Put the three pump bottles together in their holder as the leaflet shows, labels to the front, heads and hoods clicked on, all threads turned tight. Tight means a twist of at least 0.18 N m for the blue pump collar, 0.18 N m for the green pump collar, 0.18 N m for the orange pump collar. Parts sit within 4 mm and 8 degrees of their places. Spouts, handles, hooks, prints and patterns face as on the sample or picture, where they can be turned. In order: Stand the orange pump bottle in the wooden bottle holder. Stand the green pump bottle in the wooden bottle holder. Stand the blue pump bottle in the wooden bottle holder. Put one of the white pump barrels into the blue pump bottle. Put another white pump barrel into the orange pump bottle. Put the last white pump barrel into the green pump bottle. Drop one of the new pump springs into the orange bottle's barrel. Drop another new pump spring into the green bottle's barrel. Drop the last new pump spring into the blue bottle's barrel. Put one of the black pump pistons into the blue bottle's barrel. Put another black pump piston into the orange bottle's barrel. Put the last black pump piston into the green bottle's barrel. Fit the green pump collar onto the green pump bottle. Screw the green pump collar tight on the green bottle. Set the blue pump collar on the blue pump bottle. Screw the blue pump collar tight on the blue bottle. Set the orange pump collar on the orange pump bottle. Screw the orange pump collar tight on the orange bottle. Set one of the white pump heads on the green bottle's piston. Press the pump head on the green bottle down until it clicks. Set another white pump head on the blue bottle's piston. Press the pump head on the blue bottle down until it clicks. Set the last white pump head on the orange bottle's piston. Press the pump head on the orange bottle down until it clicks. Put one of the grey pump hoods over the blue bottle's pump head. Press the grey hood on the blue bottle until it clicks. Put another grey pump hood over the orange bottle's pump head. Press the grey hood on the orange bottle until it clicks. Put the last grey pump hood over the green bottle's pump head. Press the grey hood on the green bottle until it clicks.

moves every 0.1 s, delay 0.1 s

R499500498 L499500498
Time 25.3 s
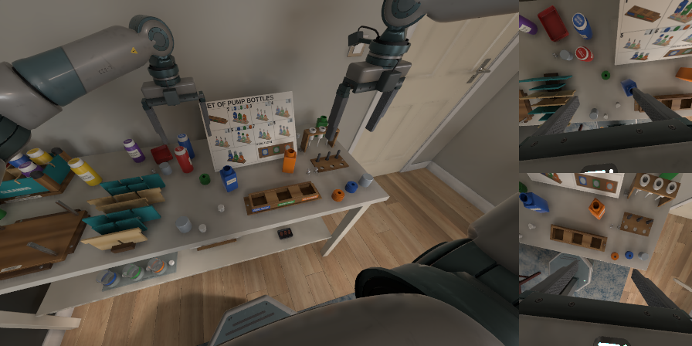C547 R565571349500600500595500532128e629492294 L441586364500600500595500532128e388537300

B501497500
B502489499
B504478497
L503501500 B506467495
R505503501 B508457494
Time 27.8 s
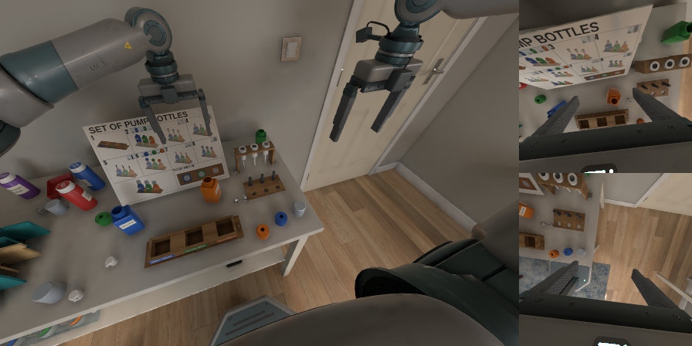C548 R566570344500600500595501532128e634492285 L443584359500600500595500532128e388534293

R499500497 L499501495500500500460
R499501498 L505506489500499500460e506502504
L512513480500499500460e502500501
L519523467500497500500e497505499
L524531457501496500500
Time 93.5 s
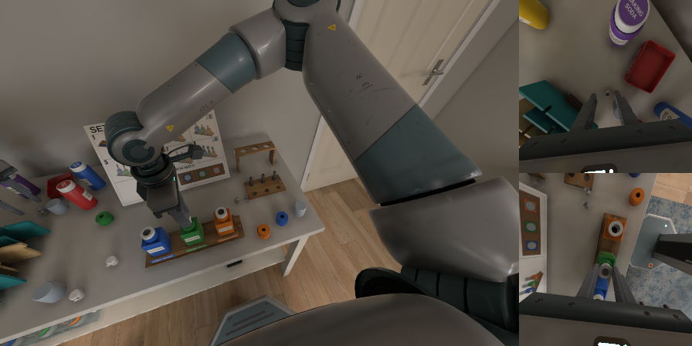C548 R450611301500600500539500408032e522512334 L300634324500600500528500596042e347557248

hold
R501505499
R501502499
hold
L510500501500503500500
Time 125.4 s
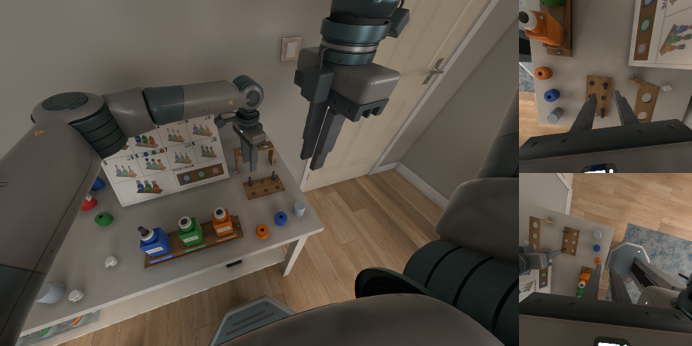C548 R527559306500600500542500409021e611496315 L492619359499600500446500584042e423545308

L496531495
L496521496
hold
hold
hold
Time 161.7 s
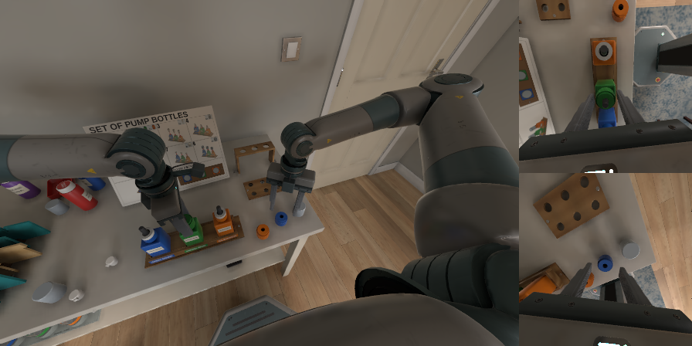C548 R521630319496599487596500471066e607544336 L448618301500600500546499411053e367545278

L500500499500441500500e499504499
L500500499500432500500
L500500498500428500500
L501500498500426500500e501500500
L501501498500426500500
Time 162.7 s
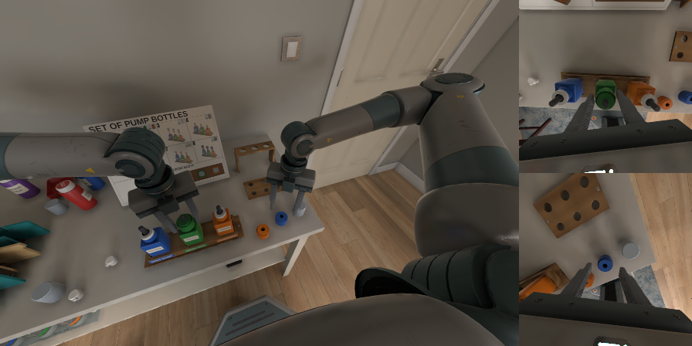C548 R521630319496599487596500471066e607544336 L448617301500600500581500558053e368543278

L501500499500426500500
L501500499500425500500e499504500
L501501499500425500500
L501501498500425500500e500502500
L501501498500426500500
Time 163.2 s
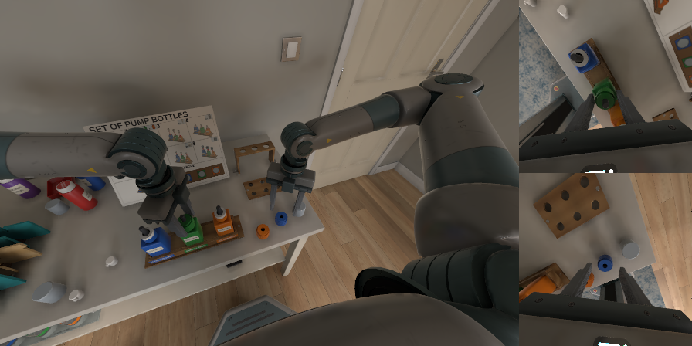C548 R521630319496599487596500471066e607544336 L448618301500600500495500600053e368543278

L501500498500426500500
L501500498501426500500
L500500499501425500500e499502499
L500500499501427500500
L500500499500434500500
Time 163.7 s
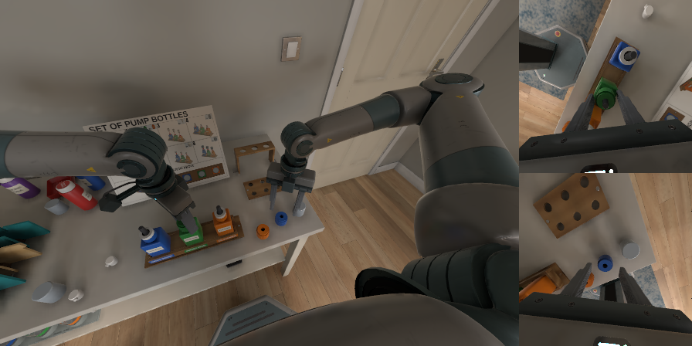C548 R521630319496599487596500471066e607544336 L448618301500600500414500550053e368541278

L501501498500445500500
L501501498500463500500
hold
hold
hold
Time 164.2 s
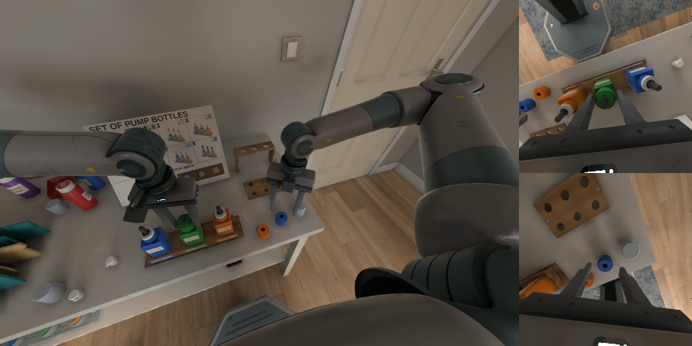C548 R521630319496599487596500471066e607544336 L448618301500600500401500485053e368541278

hold
hold
L501500498500500500483
hold
hold
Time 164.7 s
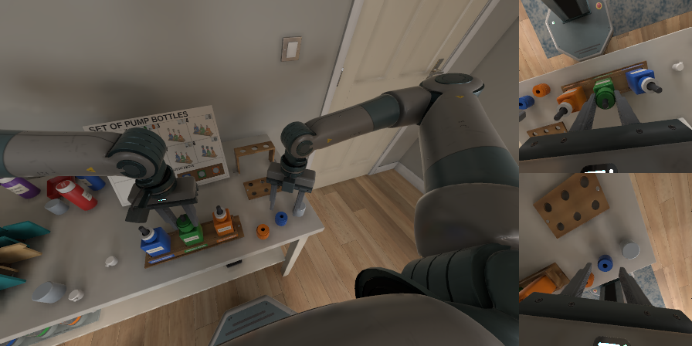C548 R521630319496599487596500471066e607544336 L448618301500600500402500482042e368541278

hold
R499502498 L501500499500502500494
R499509497 L501500499500513500500e499504500
R498518495 L500500499500527500500
R498524494 L500501499500544500500
R498526494 L501501499500557500500e498508500
R499525495 L501501499500566500500
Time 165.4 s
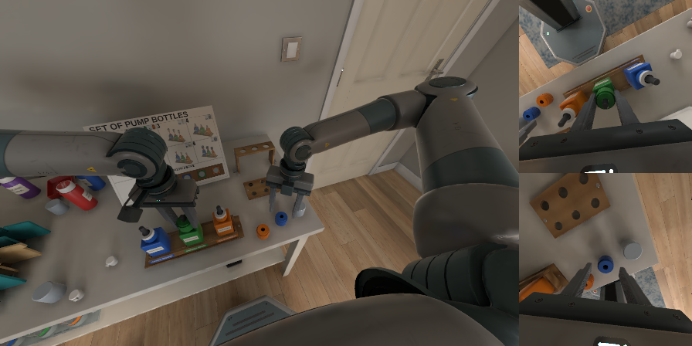C548 R521634319496599486596500471066e606546337 L448618301500600499400500505042e368541278

R499522495 L501500499501570500500
R499516496 L501500498501572500500e498506499
L501501498501572500500
L500500499500572500500
L500500499500572500500
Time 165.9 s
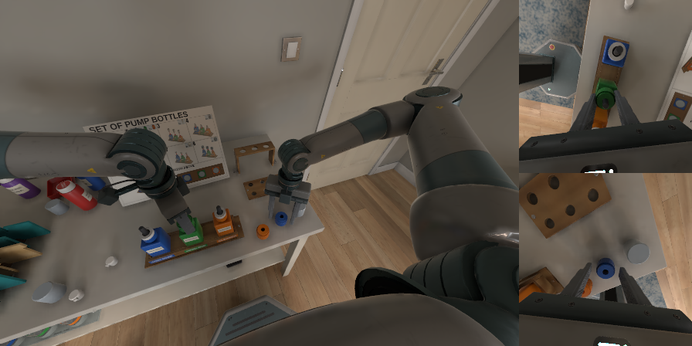C548 R520642317496599486596500471066e605552338 L448618301500600500451500587042e368542278

L500500499500572500500e498508499
L501501499500572500500
L501501499501573500500
L501501499501573500500e500506500
L501501499501573500500
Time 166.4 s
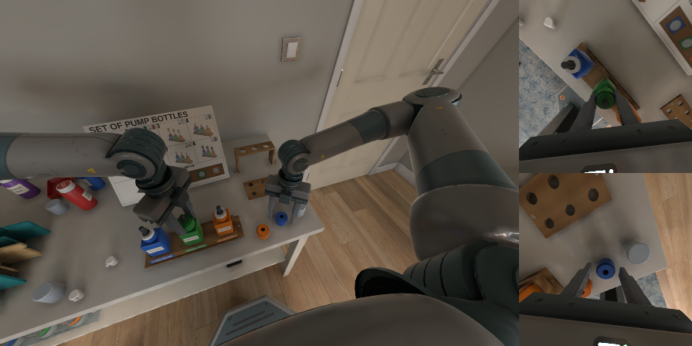C548 R520642317496599487596500471066e605552338 L448618301500600500544500590042e368543278

L500500498500572500500
L501500498500572500500
L501500499500572500500
L501501499501572500500e500506500
L501501499501572500500
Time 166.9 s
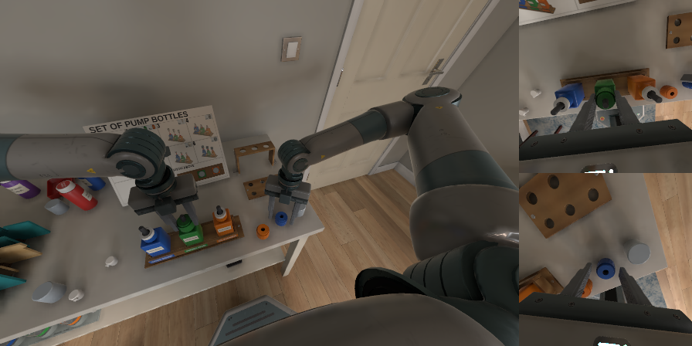C548 R520642317496599487596500471066e605552338 L448618301500600500597500525042e367544278

L501501498501565500500
L500501498500557500500
L500500498500545500500
L500500498500536500500
L500500499500526500500
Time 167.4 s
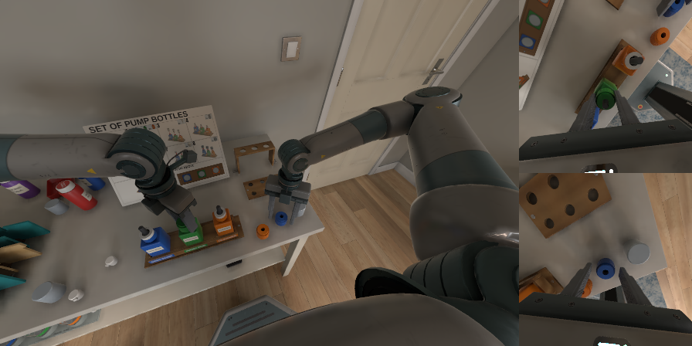C548 R520641317496599487596500471066e605551338 L448618301500600500584500446042e367544278

L500501498500519500500
L500501499500513500500
hold
hold
hold
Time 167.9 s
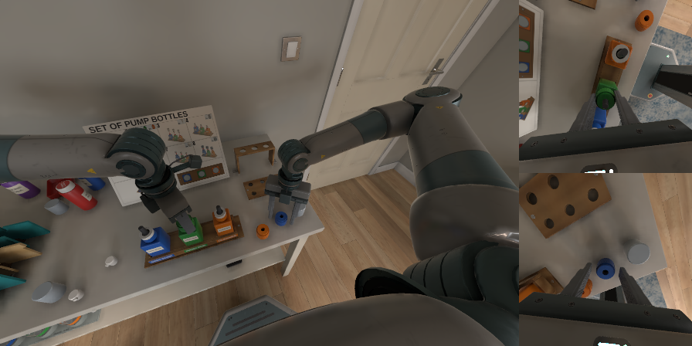C548 R520641318496599487596500471066e605551338 L448618301500600500569499427042e367545278

hold
R500501498500500500472 L500501499501502500510
hold
hold
L501500498
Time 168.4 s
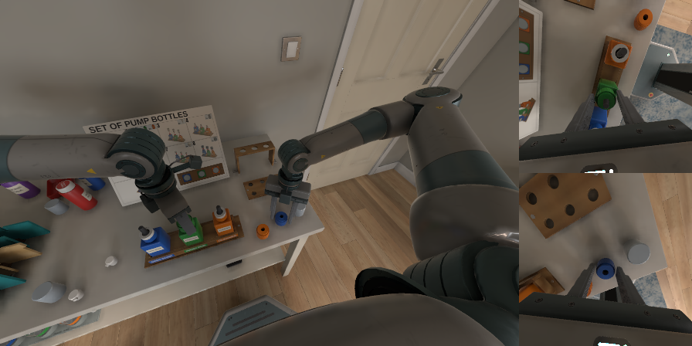C548 R520642317496599486596500471042e605551338 L448618301500600500567500426052e367545278

L501498498500500500500
L501489498
R500499499 L501477498e500486498
R499491498 L501462498
R497480497501498500500 L501450498
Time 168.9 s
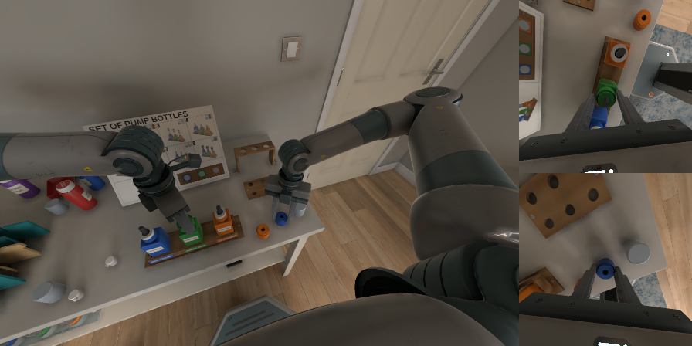C548 R521641317496599486596500471042e605551337 L448615301500600500567500426052e367543277

R490465493501495500500 L499441497500496500500
R482453488501492500500e474472510 L495438494500492500500
R471445483500489499500e460464514 L485440489500486500500
R463442479500488499500 L472446484500481500500
R456444476500487499500 L459457480500478500500e471484456
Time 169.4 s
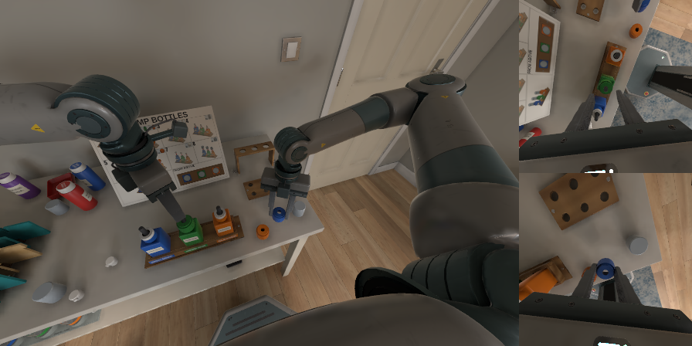C548 R516629315496599487597501477042e600543339 L447595300500600500572500430052e366528273

R451445474500487500500 L449467480500476500500e465493449
R446449474500487500500 L442479481499476500500e463503446
R443453474500487500500 L439489484499475500500e464512446
R440457474500488500500 L438498486499475500500e467518447
R438461475500488500500 L438505487500475500500
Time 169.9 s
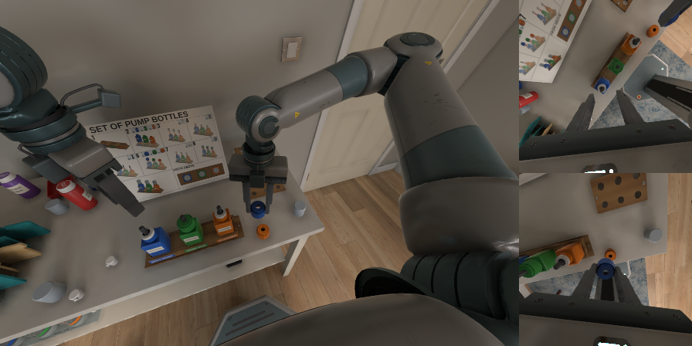C548 R498607307500599487600500495042e576526344 L428582294500600500590500456052e353523252

R435464477500488500500 L440512486500476501500
R433467478499487501500 L442517485500476501500
R432470480499487501500e429493492 L446523482500476501500
R431473481499487501500 L450528479500475501500
R430476483500488501500 L455532475500475501500
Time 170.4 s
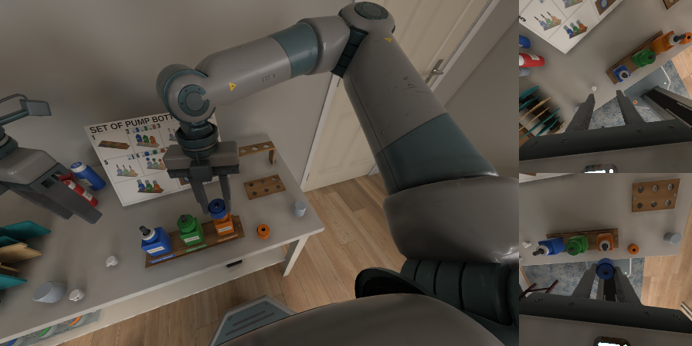C548 R473593299502599487599499511042e547517342 L404586289501600500599499488052e342531229

R429479484500488501500 L460534472500475501500
R427482486500488501500 L465536468500476500500
R427487487500488501500e431510477 L470538465500476500500
R430496489500488501500e435515476 L476539463500476500500
R437506492500489501500e441519477 L481540462500475501500
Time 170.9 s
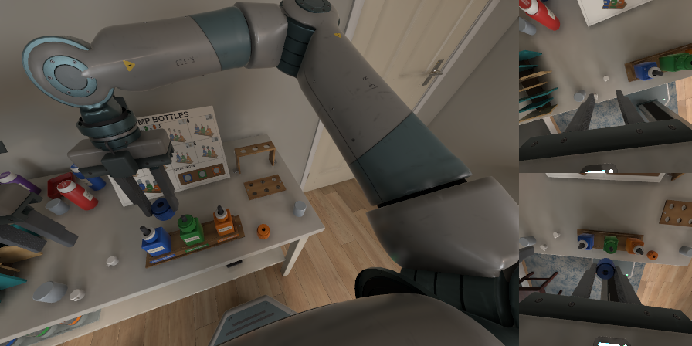C548 R442585293505599487596499529042e514515332 L387601277501600500597499524052e338544203

R452520497500491501500 L485541461500475501500
R469530501500494501500 L488541463500475500500
R483535504 L491543466500476500500
R492532505 L493543472500478500500
R497523503 L494543482500482500500
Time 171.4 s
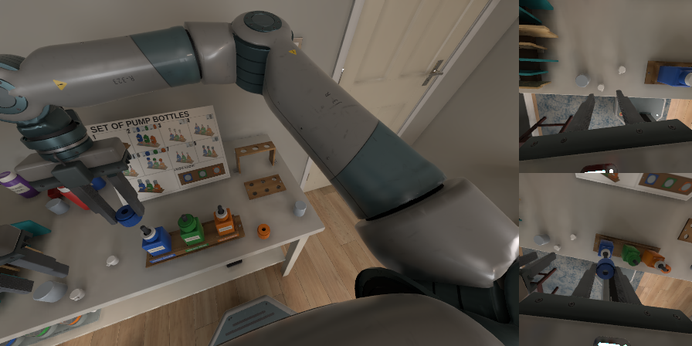C548 R426591293506599487592499539042e503520328 L381616264500600500585500552052e339550188

R500513501 L494541493500487500500
L495537501500492500500
L496531504
L498521504
hold
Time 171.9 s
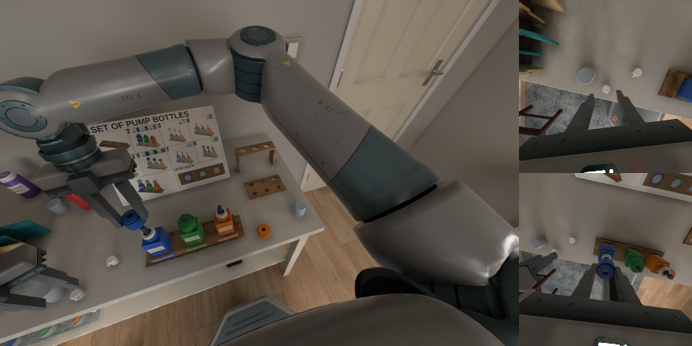C548 R425597294506599487592500539042e502524329 L379631261500600500575500566052e340554183

hold
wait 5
R502500499
hold
hold
R502500499
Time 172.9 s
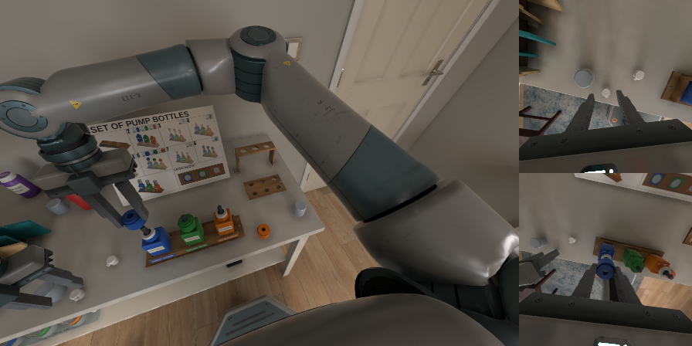C548 R425597294506599487592500539042e502524329 L378634262500600500575500566052e339554184

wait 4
R503506497
R504511495
R504517495
R503519496
R502520497
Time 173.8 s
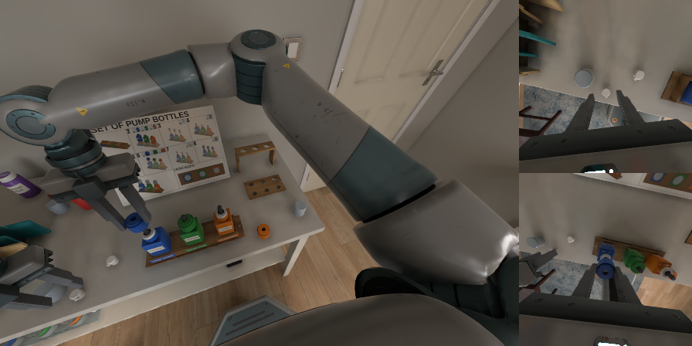C548 R426600293506599487592500539042e502525329 L378634262500600500575500566052e339554184

R501521498500499501500
R501521498
R501521499
R502520499
R501520499
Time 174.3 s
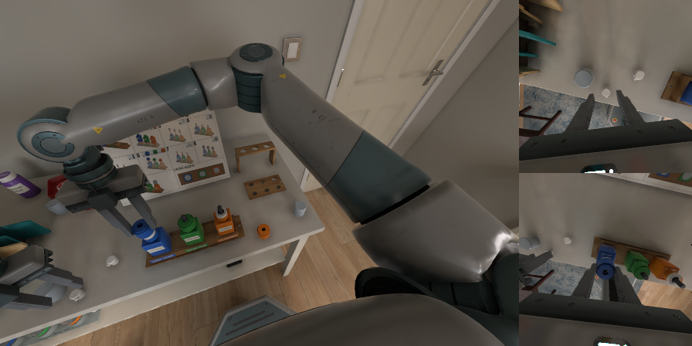C548 R426608293505599487592500540042e502530330 L378634262500600500575500566052e339554184

R501518499
R501515499
hold
hold
R501502498
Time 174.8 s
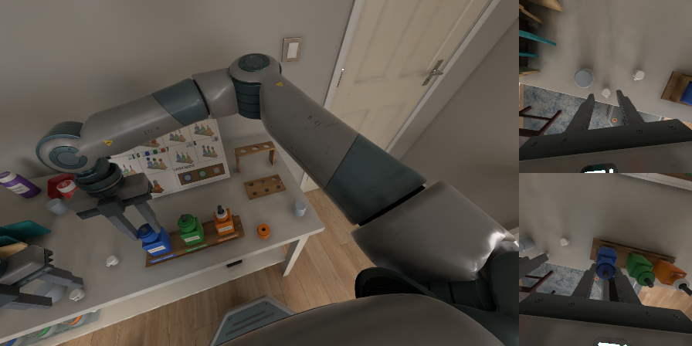C548 R426614293505599487592500540042e501534331 L378634262500600500575500566052e339554184

hold
hold
R501502499500500500512
hold
hold
hold
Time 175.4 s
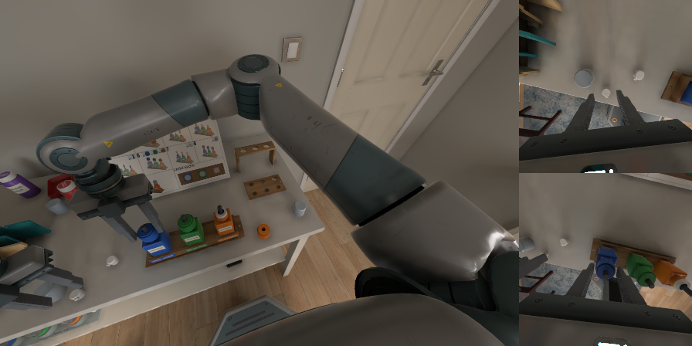C548 R426615293506599487592500540054e501534331 L378634262500600500575500566052e339554184

R502500499502500501500
R502500499504500502500
R501501499506500503500
R501503499508500504500
R500504500509500504500
R501505500508500503500
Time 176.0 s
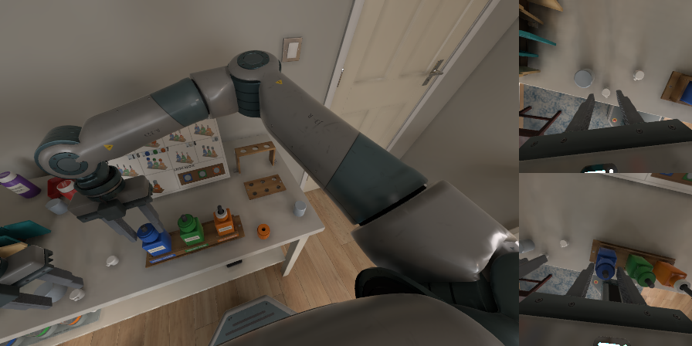C548 R426615293503600492592500540054e501533331 L378634262500600500575500566052e339554184

R501504500506496502500e499499499
R501503499503488502500e498505500
R501501499502480501500
R501501499501475500500
R501500499500478500500
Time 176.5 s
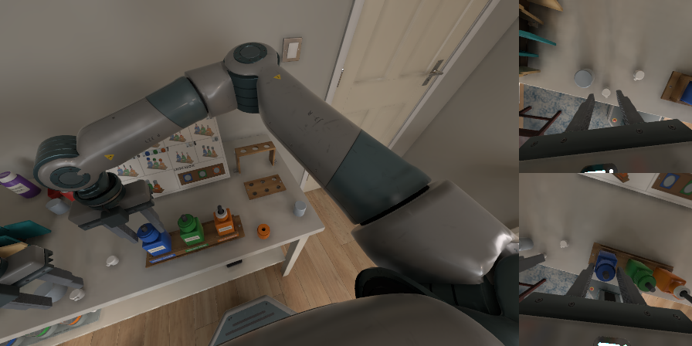C548 R426616293500600500588500548054e500530329 L378634262500600500575500566052e339554184

R501500499500485500500
hold
hold
hold
hold
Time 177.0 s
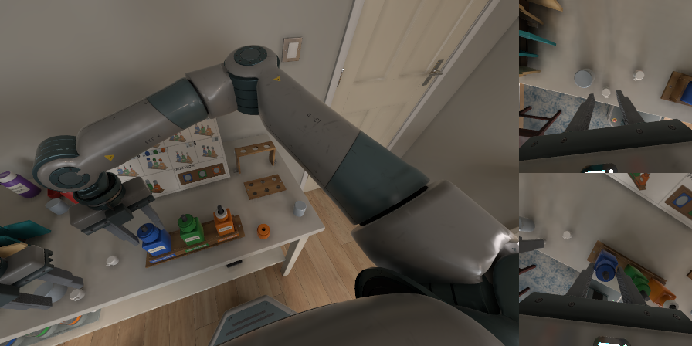C548 R426616293500600500576500565054e500531330 L378634262500600500575500566052e339554184

hold
R501501498500500500484
hold
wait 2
R501500499500507500495
R501501499500520500500
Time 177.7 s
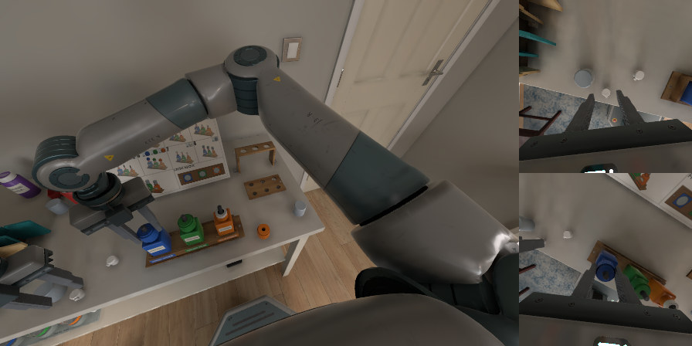C548 R426616293500600500576500565043e500531329 L378634262500600500575500566052e339554184

R502501499500537500500
R502501499500553500500
R502501499500565500500
R502501499500571500500e499494498
R502501499500573500500
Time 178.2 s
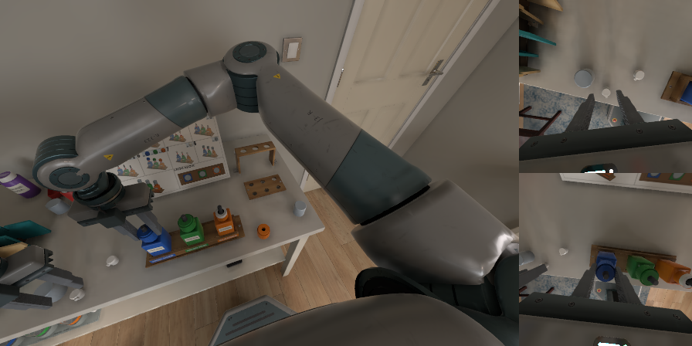C548 R426616293500600500598500521043e500529329 L378634262500600500575500566052e339554184

R502501499500574500500
R502501499500575500500
R502501499500575500500
R501501499500575500500
R501501499500575500500e495491493
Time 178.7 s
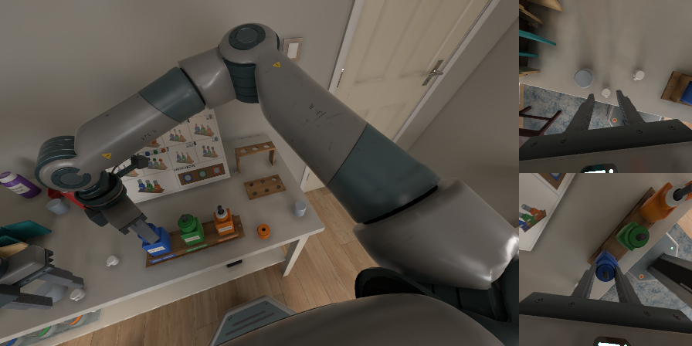C548 R426617293500600500571500430043e500523327 L378634262500600500575500566052e339554184

R501501499500575499500
R502501499500575500500
R502501499500575500500
R502501499500575500500
R501501498500575499500e493488489
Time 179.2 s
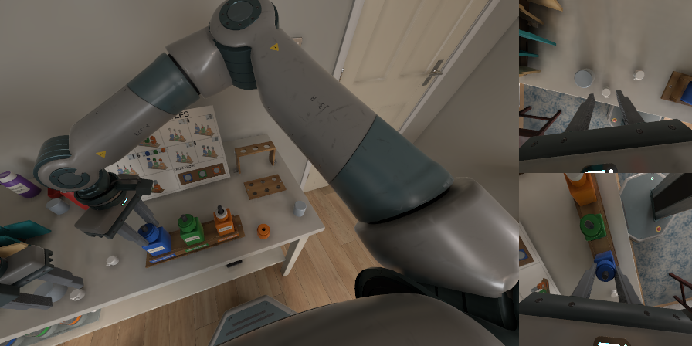C548 R426617293500600500479500402043e499515323 L378634262500600500575500566052e339554184

R501501498500574499500
R501501498500574499500
R501501499501575500500
R501501499501575500500
R501501499500575500500
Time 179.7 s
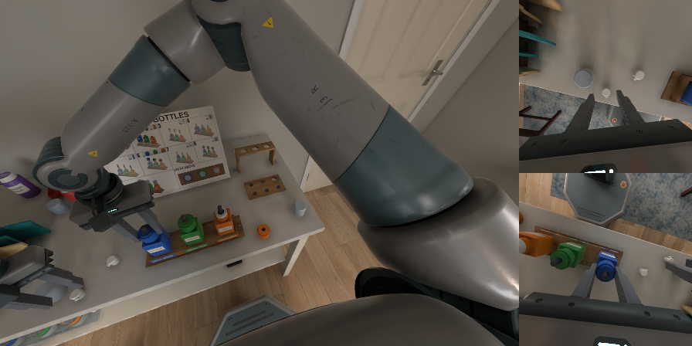C548 R426617293500600499407500464043e496505316 L378634262500600500575500566052e339554184

R501501499500570500500e493495489
R501501499500561500500e494502496
R501501499501546500500
R501500499500528500500
hold
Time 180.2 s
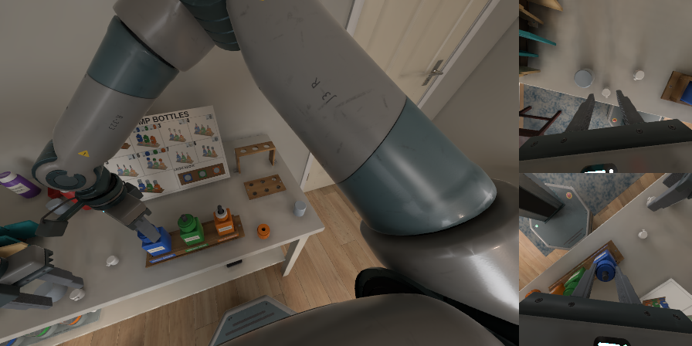C548 R426617293500600500413500550043e494498308 L378634262500600500575500566052e339554184

hold
hold
hold
hold
R502500498500500500512
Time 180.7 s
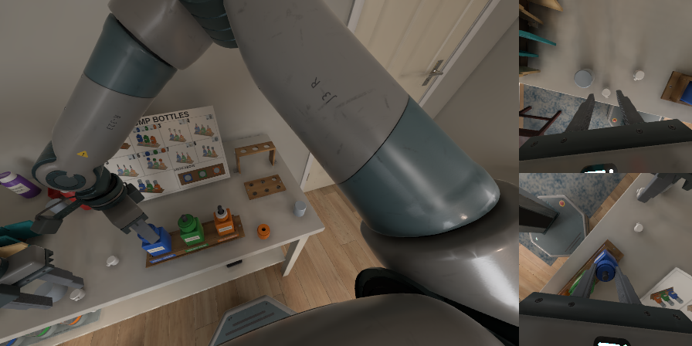C548 R426617293500600500420500560043e494497307 L378634262500600500575500566052e339554184

hold
hold
hold
R501501499501493500500
R501501499501481500500
R501500499500464500500
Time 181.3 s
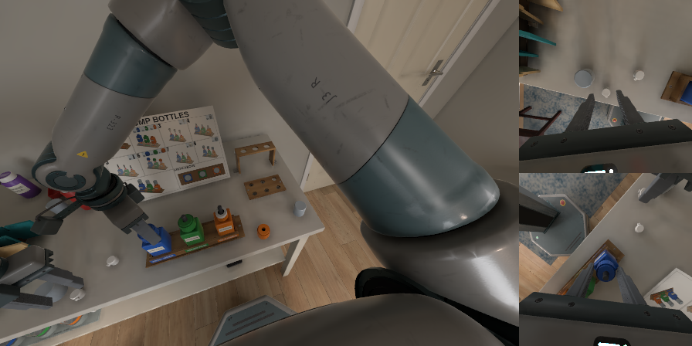C548 R426617293500600500416500555055e494498308 L378634262500600500575500566052e339554184

R501500499500448500500
R501500499500436500500
R501500499500430500500
R501500499500428500500
R501501499500427500500
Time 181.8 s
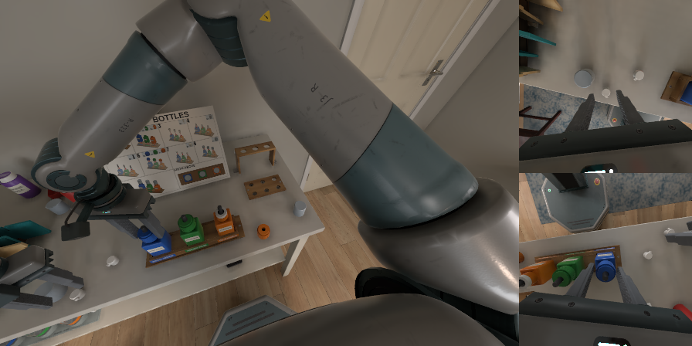C548 R426617293501600500403501478055e496506316 L378634262500600500575500566052e339554184

R501501499500426501500
R501501499500426501500
R502500499500426501500
R502500499500427500500
R501500499500426500500
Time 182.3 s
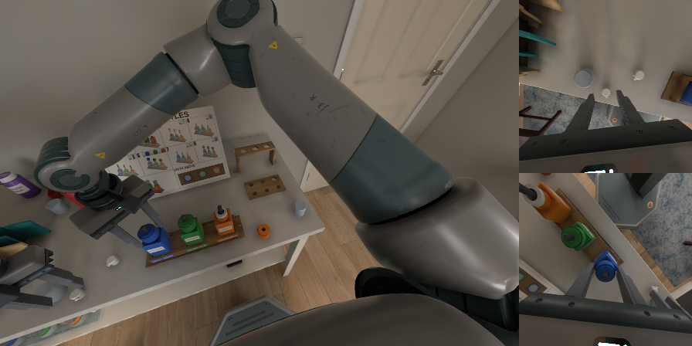C548 R426617293500600500456500410055e498514322 L378634262500600500575500566052e339554184

R501500499500426500500
R501500499500426500500
R501500499500427500500e503527511
R501501499500426500500
R501501498500426500500
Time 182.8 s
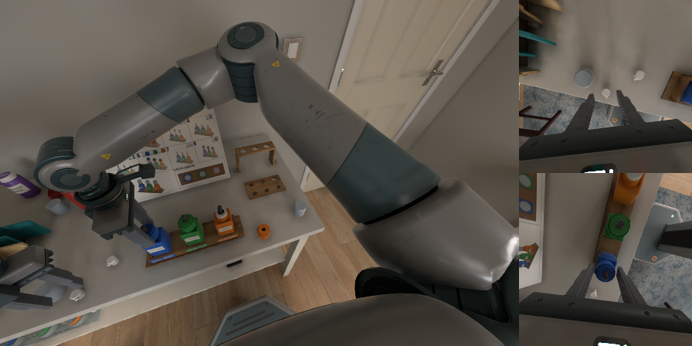C548 R426617293500600500559500420055e499524327 L378634262500600500575500566052e339554184

R501501498500426500500
R501500499500426500500
R501500499500426500500e502521507
R501500499500426500500
R501500498500431500500
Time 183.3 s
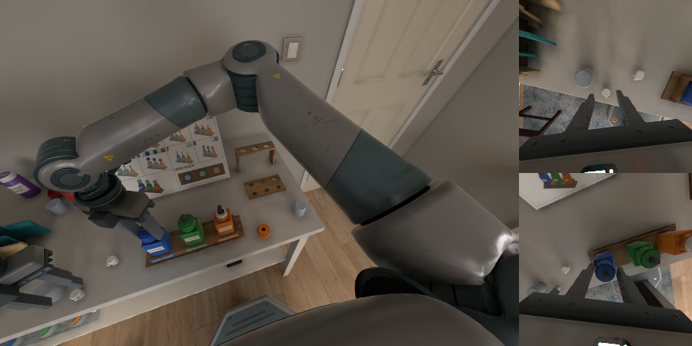C548 R426617293500600500600500496055e500529329 L378634262500600500575500566052e339554184

R502500498500440500500
R502501499500455500500
R501500499500472500500
hold
R501500499
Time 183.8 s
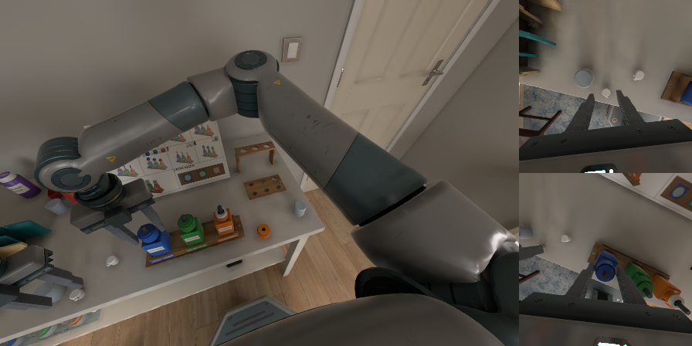C548 R426617293500600500581500559055e500533330 L378634262500600500575500566052e339554184

hold
hold
hold
R501501499500500501483
hold
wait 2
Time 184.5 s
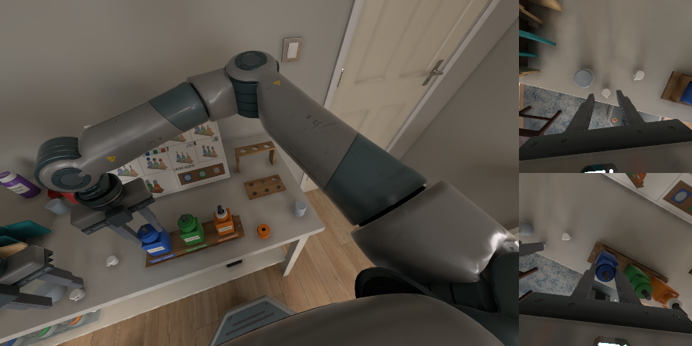C548 R426617293500600500579500561042e500533330 L378634262500600500575500566052e339554184

R502500498500507500500
R502500498500520500500
R502500498500537500500
R502500499500553500500
R501501499500564500500e500496499
